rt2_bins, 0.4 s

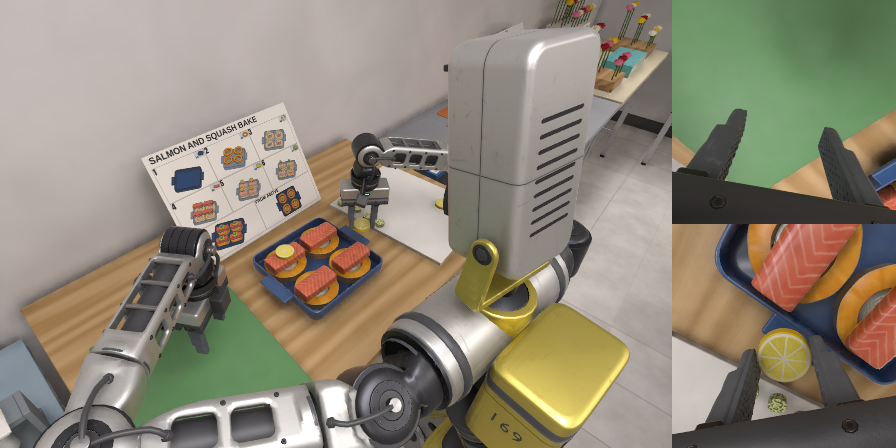R 454 -146 90, -1 -1 -100, 57 82 -1, 42. L 376 300 122, 0 0 -100, 64 -77 0, 62. Base. Camera -89 412 755, 57 -50 -65, -64 -77 3

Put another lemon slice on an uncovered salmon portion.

0 173 178 123 128 128 128 166 128 128 128 128 128 128 112 128 128 128
